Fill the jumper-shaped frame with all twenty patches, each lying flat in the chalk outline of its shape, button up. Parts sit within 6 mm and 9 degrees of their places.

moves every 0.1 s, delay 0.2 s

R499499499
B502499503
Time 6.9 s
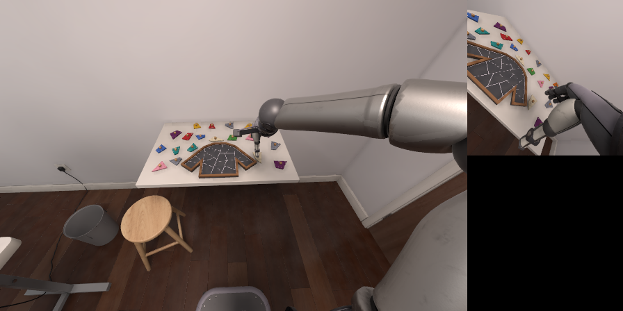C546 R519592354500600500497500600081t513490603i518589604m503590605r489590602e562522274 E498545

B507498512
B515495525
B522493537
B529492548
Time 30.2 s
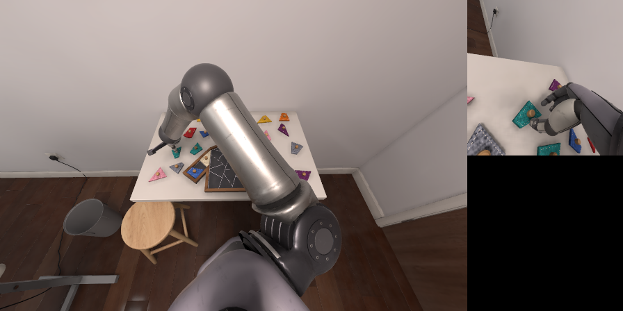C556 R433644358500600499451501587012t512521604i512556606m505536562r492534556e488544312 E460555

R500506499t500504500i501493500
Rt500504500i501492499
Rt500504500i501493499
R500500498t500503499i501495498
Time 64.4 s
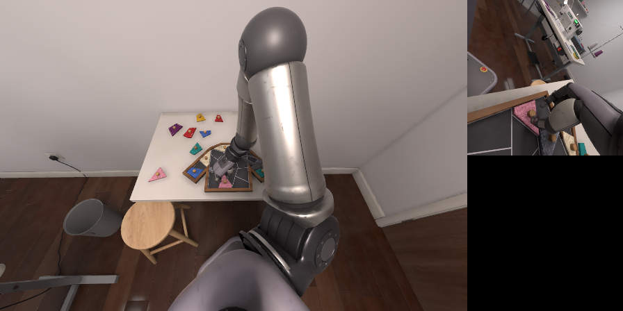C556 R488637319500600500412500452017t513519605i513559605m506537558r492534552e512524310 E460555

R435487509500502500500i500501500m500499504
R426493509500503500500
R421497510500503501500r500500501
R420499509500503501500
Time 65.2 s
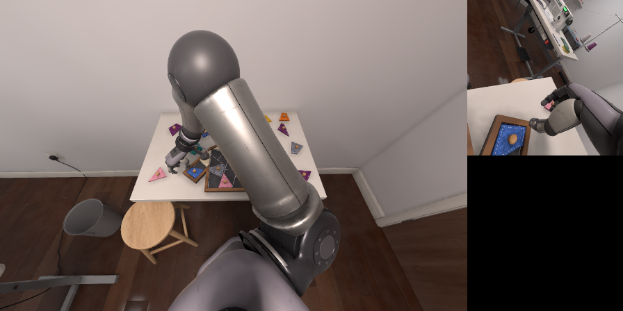C556 R440633326501600500410501457018t513518605i513560605m506536562r492534555e488531301 E460555

R446514506
R461518504500502501500
R475519503
R487514502
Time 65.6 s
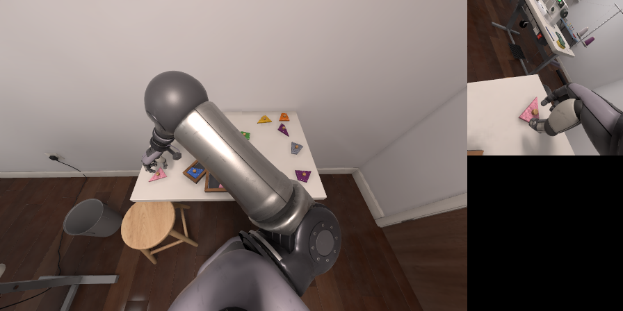C556 R422638328500600499409500459018t513518605i513560605m506536562r492534555e478542300 E460555

hold
hold
hold
hold
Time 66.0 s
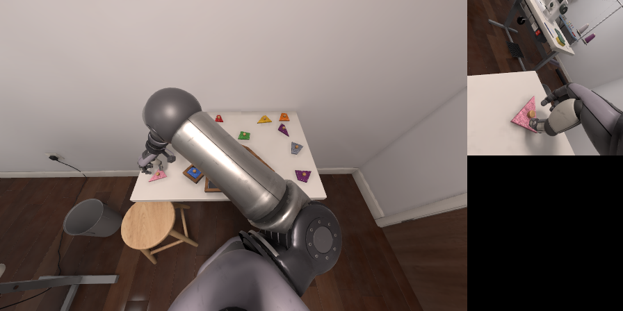C556 R420641329500600499408500460018t513518605i513560605m506536562r492534555e476546301 E460555

hold
hold
R501499500
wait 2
R501499499e504499504
Re509498510
Re514498515
Rt500501500e516499518
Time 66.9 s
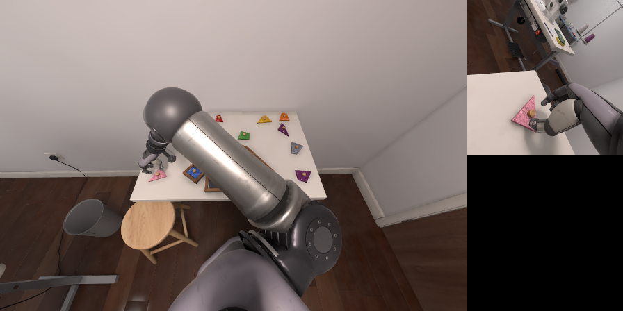C556 R420641329500600499408500460018t513518605i513560605m506536562r492534555e477546303 E460555

R500505499t500505500i500496500e514504517
R500514500
R500517500t500505500i500496500
R500515499t500504500i500496500
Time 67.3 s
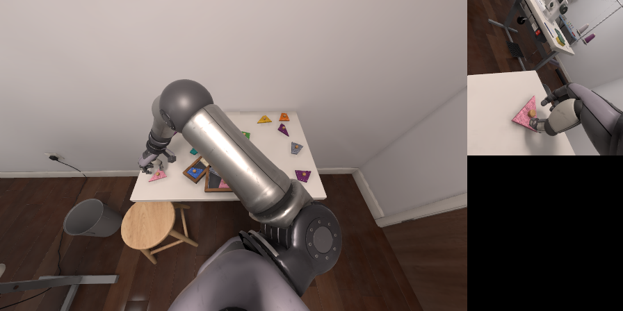C556 R420642329500600500408500460015t513520605i513559605m506536562r492534555e481547308 E460555

R500509499t499504500i500496500
Rt499504500i500496500
Rt499504500i500495500
Rt500505500i500495500
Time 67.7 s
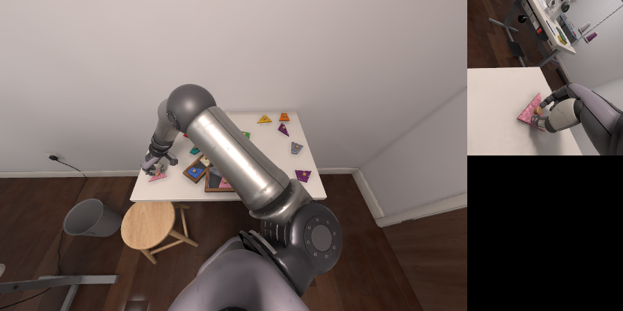C556 R420647329500600499408500460007t513526605i513553605m506536562r492534555e481550309 E460555

R500495499t500505500i500500499
R500486499t500501499i500498499
R504474500501504500500t501505498i501493498m500500499r500500499
R509465501501509500500i501492498m500500497r500500497
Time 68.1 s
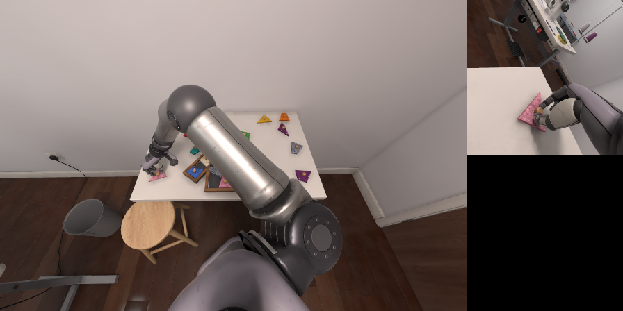C556 R420645329500600499408500460004t512528605i513553605m506536562r492534555e481549309 E460555

R519463504500518500500t500506498e522460493
R531466508500528500500i501494499m500500497e533457496
R540474511500537500500m500500497r500500498e544460502
R546485512500542500500r500500498e560472517
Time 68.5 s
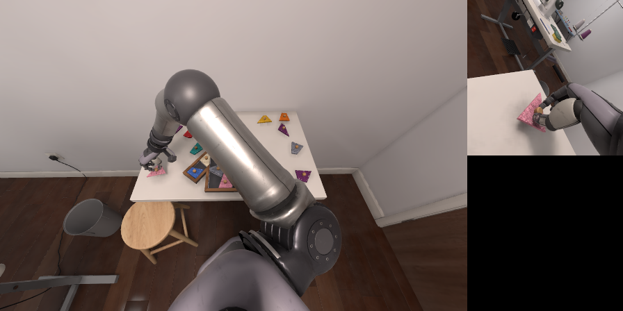C556 R426634331500600500403500477003t512528604i513551605m506537559r492534553e488537307 E460555

R547494509499542499500e581494537
R545498508499539499500e591516547
R543499508499536498500t501505499m500500499r500501499e585528541
R543498511501539499500e570529527
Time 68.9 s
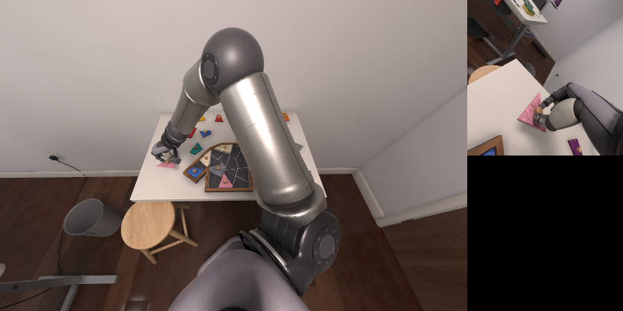C556 R439631334499600500402499520003t512528604i513551606m506537557r492534551e512532317 E460555

R545497513501543500500e556523515
R548498513501546500500
R550499513501548500500
R550502513501547500500
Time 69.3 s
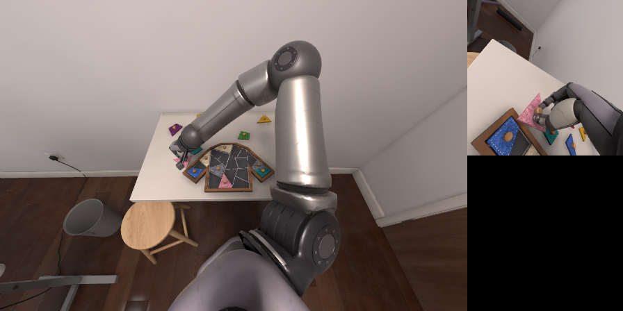C556 R454630337500600499421501561003t513528604i513550606m506537556r492535550e533541324 E460555

R549506513501545499500
R543513511500540499500
R536520509500533499500
R525524506500524499500
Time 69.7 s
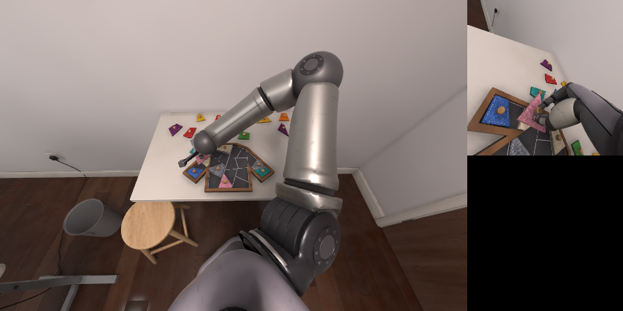C556 R470632342499600500464500593003t513528604i513550606m506537556r492535550e541544324 E460555

R516524504500515499500
R508518502
hold
R501503499501501500500
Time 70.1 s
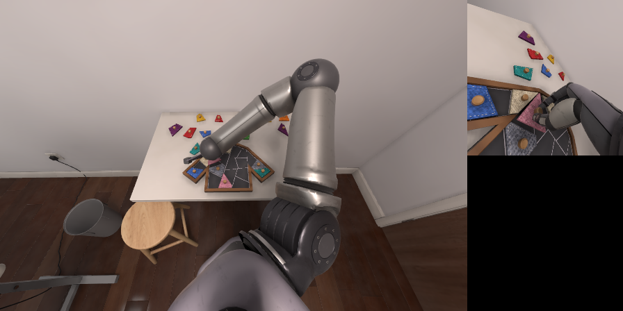C556 R479640344500600499491501600003t513528604i513550606m506537556r492535550e540548326 E460555

hold
hold
hold
R498502499
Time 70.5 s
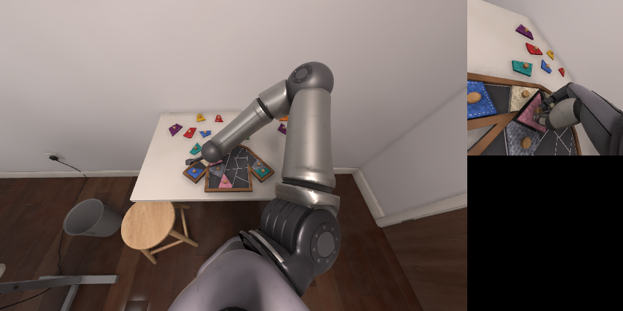C556 R479641344500600500492500600003t513528604i513550606m506537556r492535550e539548327 E460555

R498504499500499500500
R498505499
R499504499
R500504499
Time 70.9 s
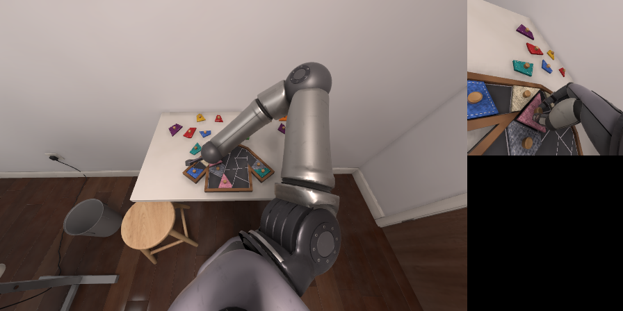C556 R479642344500600500491500600003t513528604i513550606m506537556r492535550e538549327 E460555

R500504499
R499505499
R499505499
R499504499
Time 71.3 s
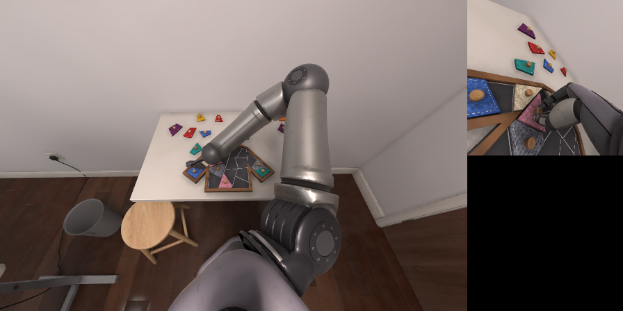C556 R479644344500600500491500600003t513528604i513550606m506537556r492535550e537550327 E460555

hold
hold
hold
hold
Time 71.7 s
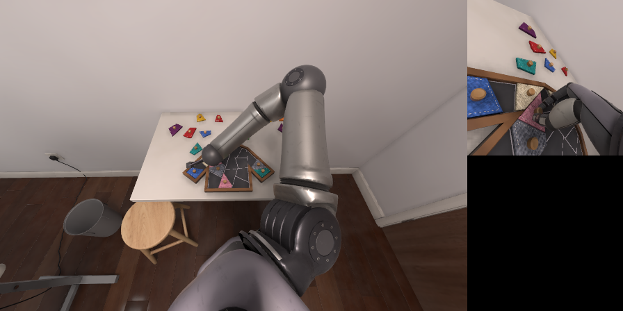C556 R479645344500600500491500600003t513528605i513550606m506537556r492535550e537550328 E460555

R500499499t501505499i501496499
R500498499t500502500i500499500
R500495499t500499500i500501500
R499491500t500498500i500502500
R498484502t500496500i500503500
R495479505t500495500i499504500
R488477515t500492500i499508500m500500502r500499502
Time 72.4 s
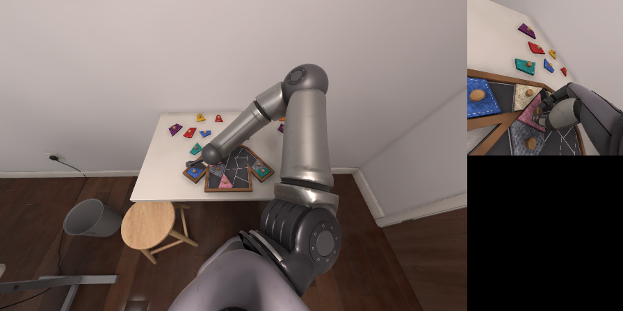C556 R479642344500600500491500600007t513525605i513553606m506537556r492535550e538549327 E460555

R479479527m500500504r500499504
R468484540500501500500r500499504
R460488550t500499500m499500504r500500503
R455493556500501500500m499500502r500500502e459509505
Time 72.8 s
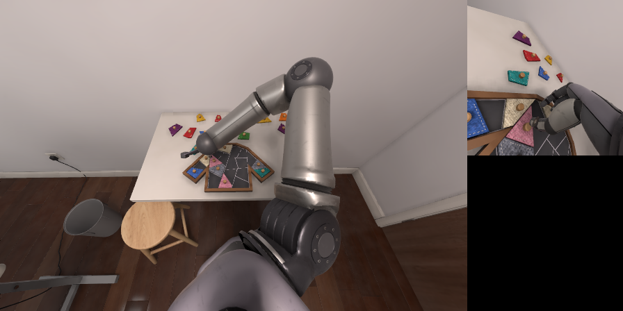C556 R471635355500600500492500600018t513518605i512560606m506537560r492534554e535545326 E460555

R453496559500501500500m500500502e455517506
R454500559e453523505
R456503557501501500500e452529504
R461508550501501501500
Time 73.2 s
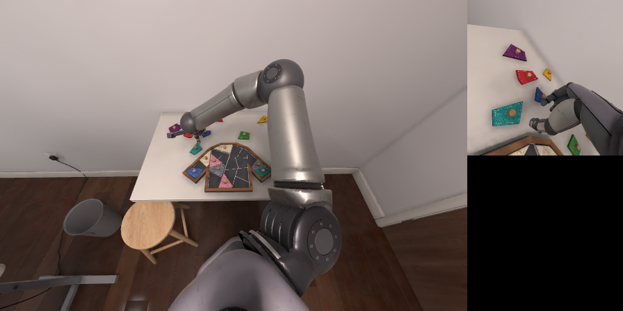C556 R456634374501600499493501600018t513518605i512561606m506536562r492534555e520549328 E460555

R467512541
R476516529501501501500
R485517519
R492512510
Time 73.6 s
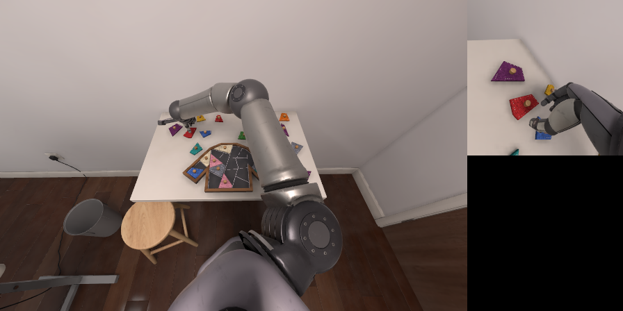C556 R446638387500600499494501600018t513518605i512561606m506536562r492534555e506561328 E460555

R497506504
hold
hold
hold
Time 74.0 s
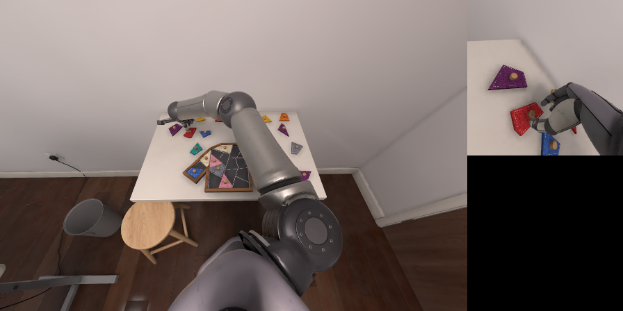C556 R444641390500600500494500600018t513518605i512561606m506536562r492534555e503565327 E460555

R500508498t500507500i500492500
R501516498
R501517498i501492499
R501513498t500506499i501492499
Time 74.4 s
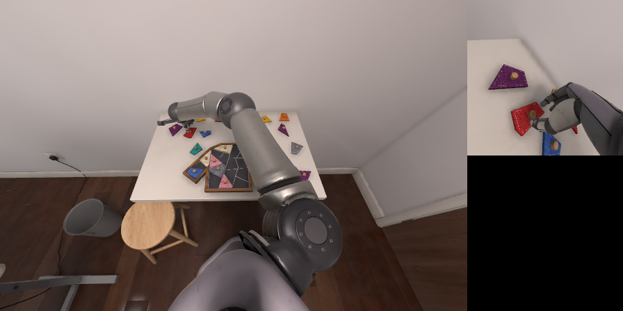C556 R444644390500600500494500600011t513523605i512555606m506536562r492534555e502566327 E460555

Rt500505500i501493500
R500502499t500505500
Rt500502499i500497499
R500500499t501505498i501495497m500500498r500500498
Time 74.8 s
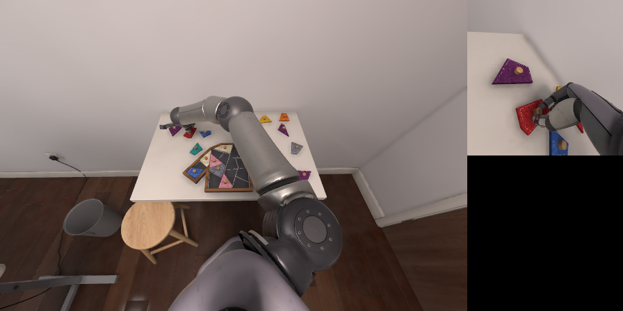C556 R445647390500600500494500600004t513527605i513550606m506536562r492534555e501568327 E460555

R500492498m500500497
R500481498500499499500t500509498i501492498r500500497
R503468497500495500500m500500497e516481504
R508461495500488500500
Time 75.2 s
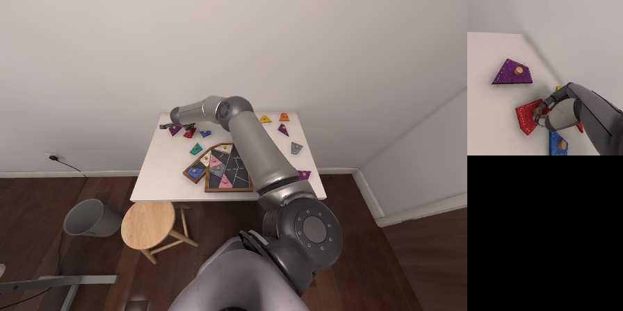C556 R445644390500600500493500600003t513527604i513549606m506537559r492534553e502567327 E460555

R516462491500477500500t501507498m500500497r500500498
R522467487500467500500
R527478484499458500500
R529488482500454500500
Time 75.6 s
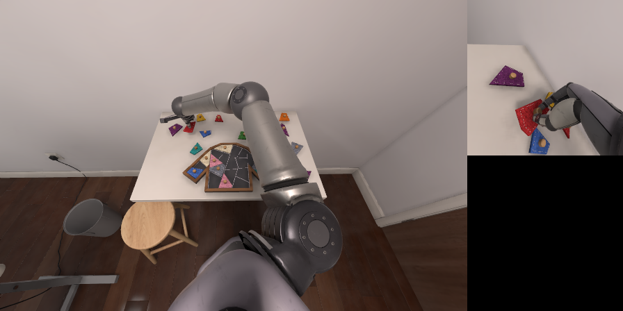C556 R449633388500600500472500596003t512527605i513549606m506537556r492534551e515557329 E460555

R530495481500452500500r500501499e562511503
R530498481500452500500e559523501
R531498482500451500500
R532498483500451501500
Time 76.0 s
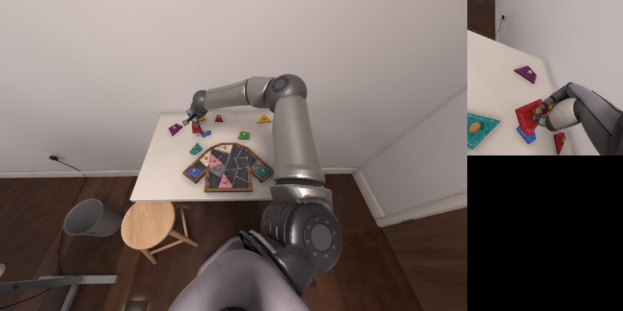C556 R460630381501600499422501563003t512527605i513549606m506537556r492535550e535558330 E460555

R532498483500450501500
R532499482500449501500
R531499482500449501500
R531499481500449501500
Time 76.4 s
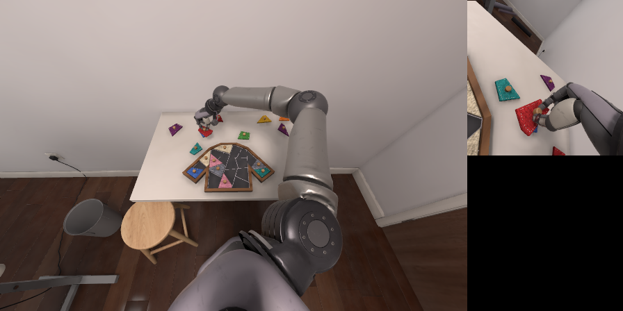C556 R471630375501600499401501510003t512527605i513549606m506537556r492535550e548567329 E460555

R531498482500449501500
R531498482500449501500
R531499482500449500500
R531500482500449500500
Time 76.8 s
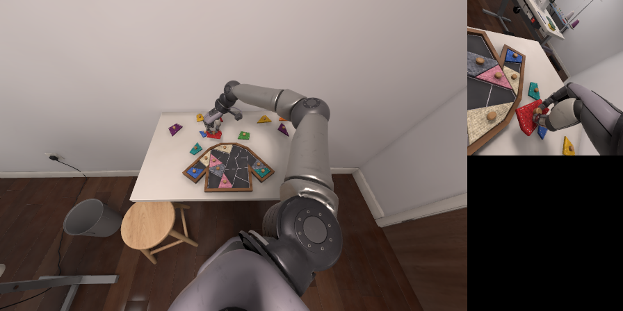C556 R480630370500600500408500460003t512527605i513549606m506537556r492535550e549570329 E460555

R531500481500449500500e491504503
R531500482500450499500
R531503482500451499500
R529507483500454499500
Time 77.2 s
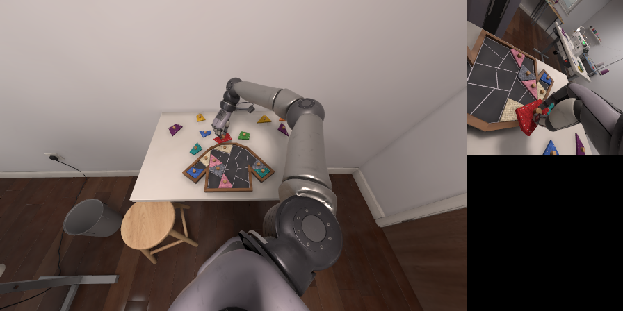C556 R491630364499600500446499416003t512527605i513549606m506537556r492535550e546572330 E460555

R525514485500460499500
R520520488500468499500
R514524492500478499500
R509523495500486500500
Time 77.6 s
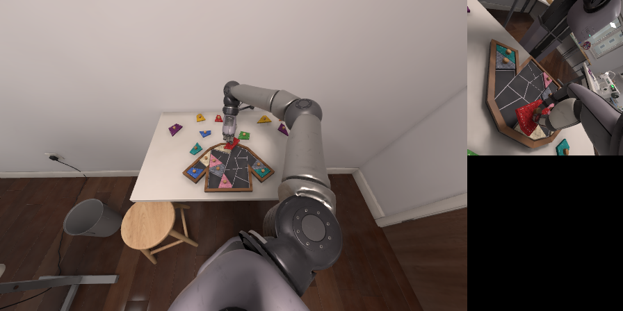C556 R500635359500600500495500400003t512527605i513549606m506537556r492535550e545572330 E460555

R504517497
R502509498501497500500
hold
hold
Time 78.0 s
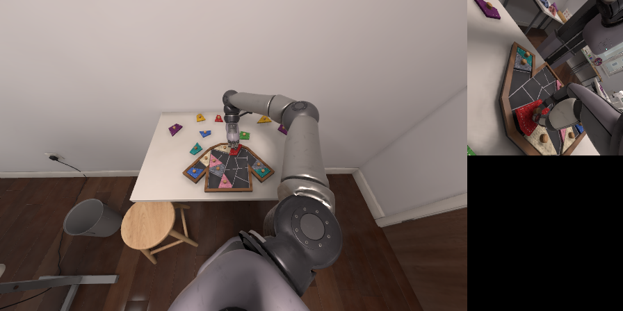C556 R502641358500600500504500400003t512527605i513549606m506537556r492535550e545574330 E460555

hold
R499501499500502500500
R499503499500504500500
R499504499
R499504499
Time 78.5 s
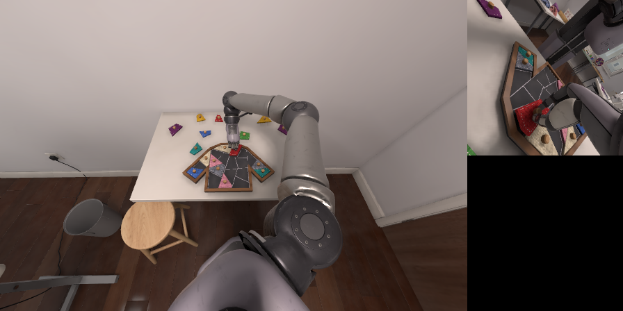C556 R502641358500600500503500400003t512527605i513549606m506537556r492535550e545574330 E460555

R500504499
R500504499
R500505499
R499505499
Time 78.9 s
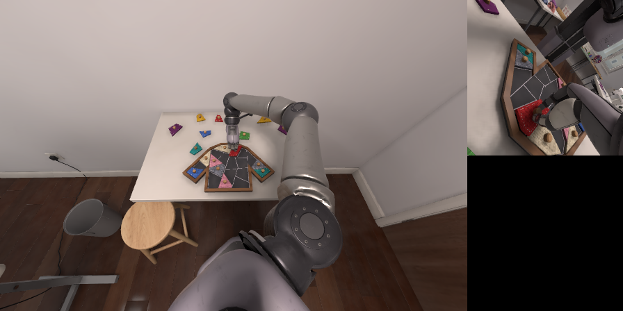C556 R502643358500600500501500400003t512527605i513549606m506537556r492535550e544575330 E460555

hold
hold
R500500499
hold
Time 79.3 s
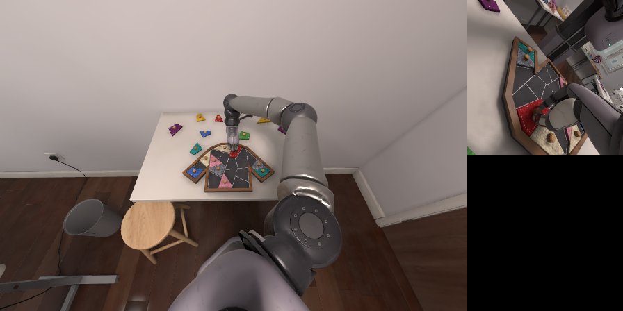C556 R502645358500600500501500400003t512527605i513549606m506537556r492535550e544575330 E460555

hold
R500499499t501504499i500496499
R500497499t501500500i500499500
R500494499t500499500i500502500
R499491499t500497500i500503500
R498486499500501500500t500496500i500504500
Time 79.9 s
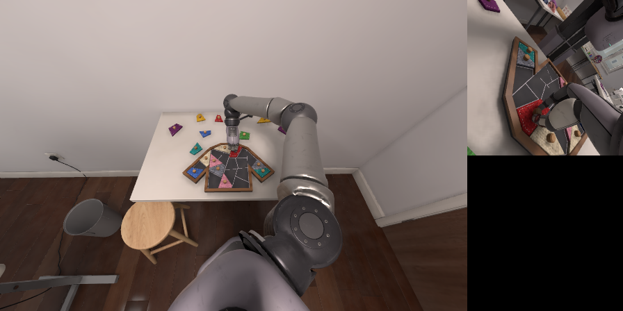C556 R502644358500600500501500400005t513525605i513550606m506537556r492535550e544575330 E460555

R495482500500503500500t500493500i499509500m500500502r500500501
R485480501500509500500i499510500r500499503e498497501
R472481502500516500500r500499504e491498502
R458484503500524500500i500503499m500500502r500499504e484500504
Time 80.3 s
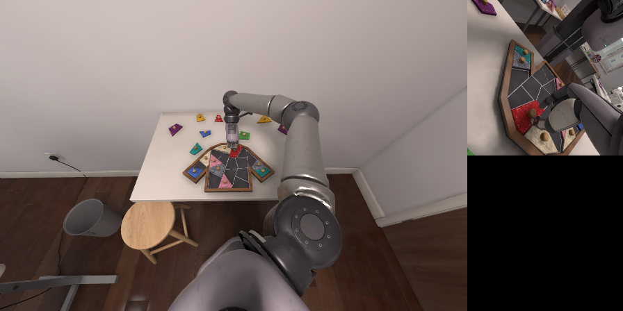C556 R500639359500600500497500400015t512519605i513558606m506536557r492534551e545573330 E460555

R448488504500530500500r500500503
R441492505500535500500m499500504
R438496505500537500500
R438500505500537500500m500500502
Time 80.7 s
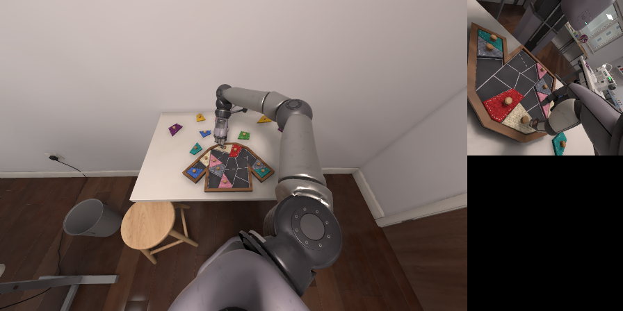C556 R482634360500600500461500408018t512518605i513561605m505536561r492534555e538573331 E460555

R440504505500535500500m500500501
R447508505500531501500
R456512504500526501500
R469514502501519501500
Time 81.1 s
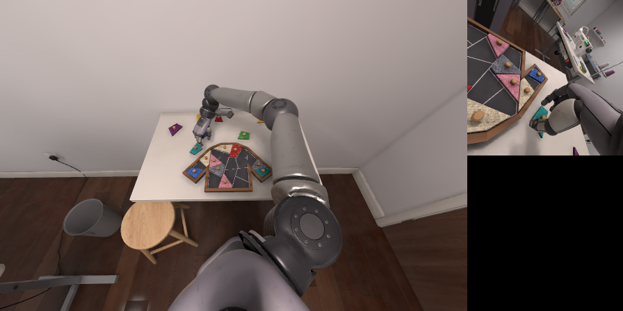C556 R465635362501600499431500428018t512518605i513561605m505536562r492534555e530573332 E460555

R480514501501513500500
R489510500
hold
hold
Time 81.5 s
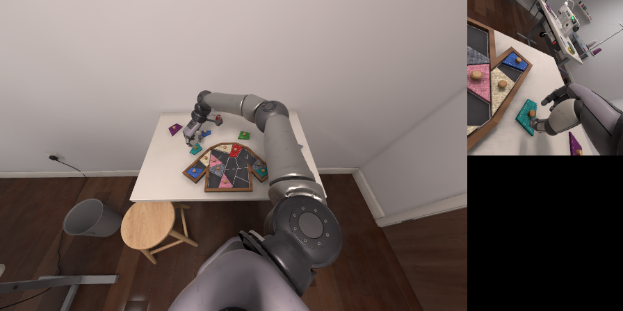C556 R456640363501600500419500442018t512518605i513561605m505536562r492534555e526575332 E460555

R500500499
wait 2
R500508499t500506500i500496500
R500516499
R500518498t500506499i500496500
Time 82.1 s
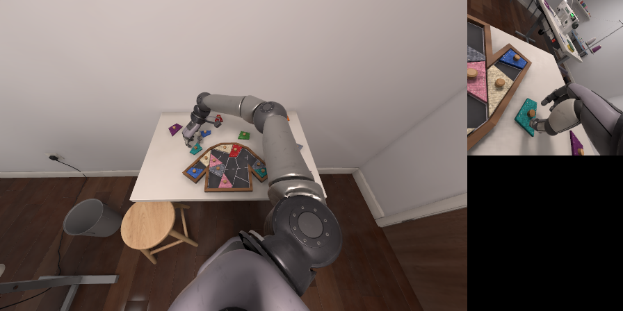C556 R456641363500600500419500442018t512518605i513561605m505536562r492534555e525576332 E460555

R500513499t500505500i500496500
R500506498t500504500i500496500
R500502499t500503500i500496500
Rt500505500i500495500
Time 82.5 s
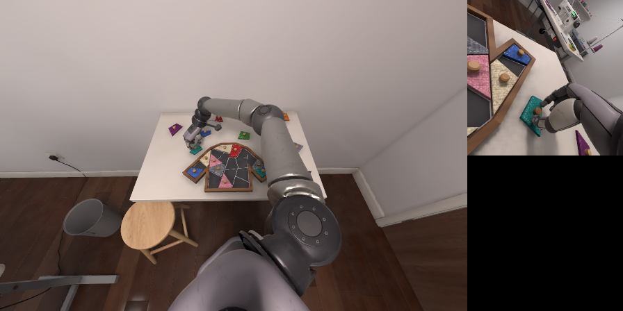C556 R456646363500600500419500442008t512526605i513556605m505536562r492534555e524578332 E460555

R500499499t500505500i500495500
R500491499t500503500i500495500
R500482499500501500500t500502499i500498499e508495500
R502470498500505501500t501506498i501494498m500500499r500500499
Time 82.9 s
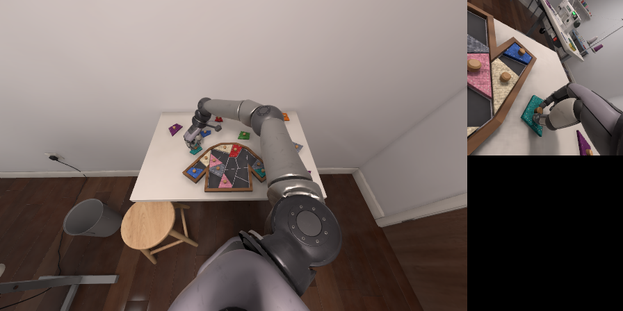C556 R456646363500600500419500442003t512528605i513552606m505536562r492534555e524578332 E460555

R504463497500511501500t501508498i501494498m500500497r500500498
R509463496500521500500
R513468494500531500500m500500497r500500498
R516478492500539500500t501506498m500500497r500500498
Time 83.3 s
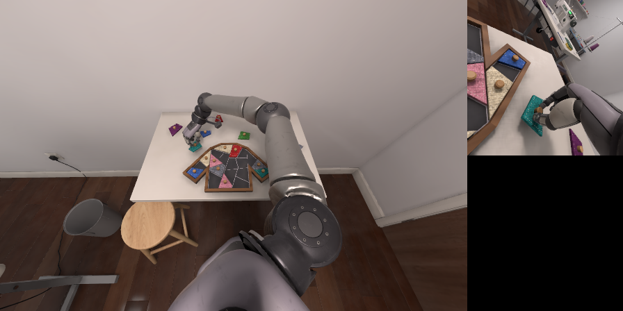C556 R457637363500600500414500448002t513529605i513551605m505536560r492534554e532573332 E460555

R518487491500544500500r500500498
R518494490500546500500
R518497489499547501500t500506498m500501498r500501498e537485486
R517498489499546501500
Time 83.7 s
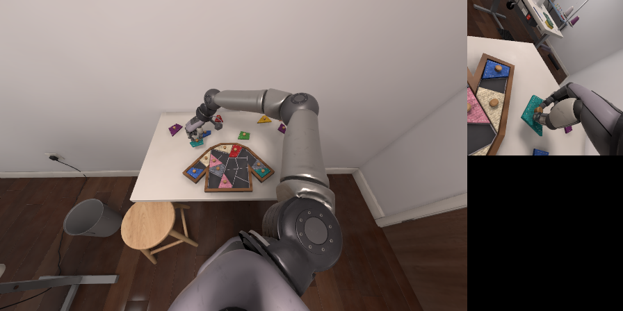C556 R462631361501600501400501491002t513529605i513551605m505537557r492534552e547565329 E460555

R517498489499546501500
R517498490500546501500
R518499491500547501500
R518499492501548501500e510504496
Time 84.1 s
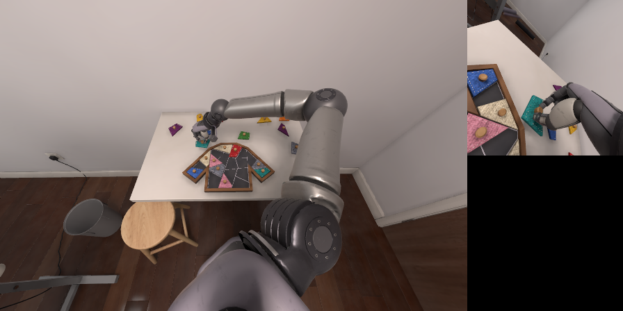C556 R468630358501600499410501543003t512529604i513551605m505538556r492535550e556561325 E460555

R518498493501548501500
R517498493501548501500
R518498493501548500500
R518499492501548500500
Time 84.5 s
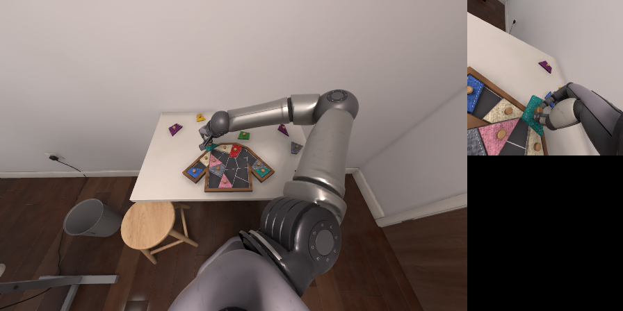C556 R475630355500600499445501584003t512529604i513551605m505538556r492535550e558562324 E460555

R518499492501548500500
R518499492501548500500
R519499492500547499500e477495507
R518503492500546499500e478500508
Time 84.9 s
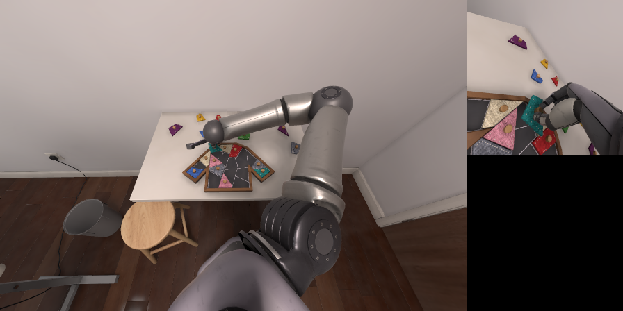C556 R482630352499600500505500600003t512529604i513551605m505538556r492535550e552559326 E460555

R517508492500544500500e479502507
R515515493500537500500e480503506
R512521494500530499500e482507506
R508523496500521499500
